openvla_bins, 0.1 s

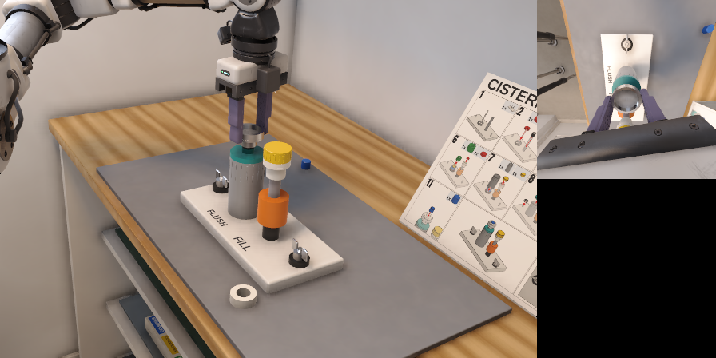R -31 -78 1019, -7 88 47, 70 -29 65, 47. Base. Camera 595, 7 -88 -47

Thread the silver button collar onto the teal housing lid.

128 128 128 125 163 147 95 128 128 128
